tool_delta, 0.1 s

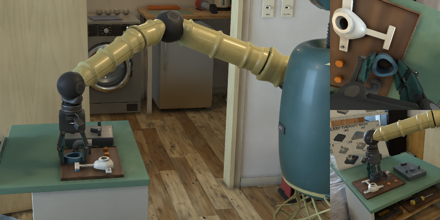R -287 652 1650, -1 100 1, -98 -1 -17, 57. Camera 683, 0 29 96, 100 -1 0

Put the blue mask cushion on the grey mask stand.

R500500487500500500498
